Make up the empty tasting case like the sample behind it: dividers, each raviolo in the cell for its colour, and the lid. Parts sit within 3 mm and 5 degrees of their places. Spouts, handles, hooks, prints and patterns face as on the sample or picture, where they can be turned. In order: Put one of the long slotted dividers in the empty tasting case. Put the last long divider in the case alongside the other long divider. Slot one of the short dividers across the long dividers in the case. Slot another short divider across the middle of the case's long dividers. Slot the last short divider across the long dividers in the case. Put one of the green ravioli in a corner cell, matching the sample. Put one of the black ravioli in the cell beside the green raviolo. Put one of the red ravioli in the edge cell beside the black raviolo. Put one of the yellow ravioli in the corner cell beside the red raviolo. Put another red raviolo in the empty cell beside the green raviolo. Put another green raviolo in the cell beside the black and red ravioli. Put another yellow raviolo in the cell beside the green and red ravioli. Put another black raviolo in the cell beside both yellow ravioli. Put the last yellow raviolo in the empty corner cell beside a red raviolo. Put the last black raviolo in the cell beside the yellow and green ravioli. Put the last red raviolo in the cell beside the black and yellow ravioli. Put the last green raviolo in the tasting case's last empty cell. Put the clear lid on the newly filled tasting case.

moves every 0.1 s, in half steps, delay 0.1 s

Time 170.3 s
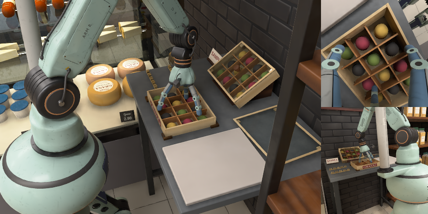C538 R505675476494597478431511571142t500418647i571541647m429541647e468544456

R500486500
R500474500
R500466500500502500500
R500472500500510500500
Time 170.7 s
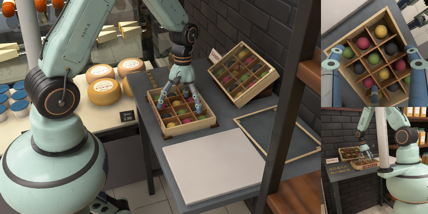C538 R505671476494597478431511571142t500418647i571541647m429541647e466543455

R501480502501520502500
R502482504500530504500
R504480505500536504500
R505478507500536504500
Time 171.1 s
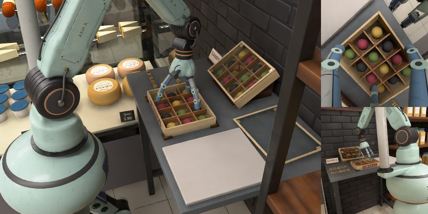C538 R505666476489597480441510580142t500418647i571541647m429541647e465541453

R506476508500538504500
R507478510497538503500
R507480510495538504500
R507484510496536506500
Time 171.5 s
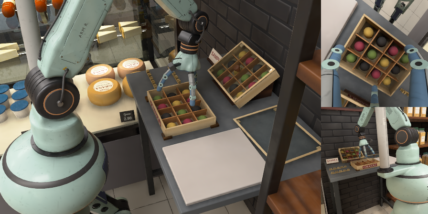C538 R506661478481597483467510594142t500418647i571541647m429541647e465541452

R507486510496536506500
R506488508496538506500
R505488507494538507500
R503490507492536508500
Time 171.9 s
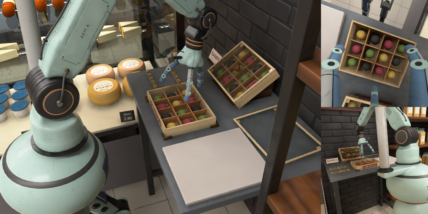C538 R507658480473595487494512599142t500418647i571541647m429541647e468543452

R502494505492534508500
R503496503493526505500
R503496503496516502500
R501498502498508501500
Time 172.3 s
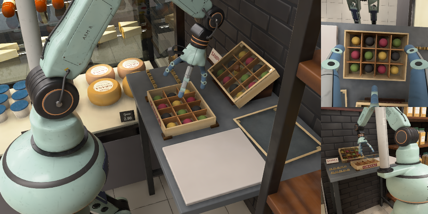C538 R508656482465593489518518597142t500418647i571541647m429541647e471545452

hold
hold
hold
R510502493499506498500t500512500i490494500m510494500
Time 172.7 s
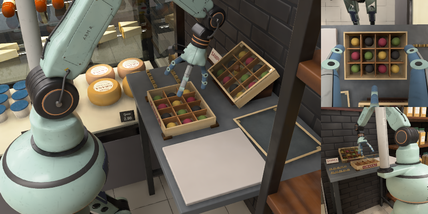C538 R508655482464593490521519596142t500418647i571541647m429541647e471545452

R525504487498512495500
R542508477496516491500t500510499i491495499m510494499
R554510469495520489500t500507499i492495499m509495499
R563510465495520489500t500506500i491495500m510494500
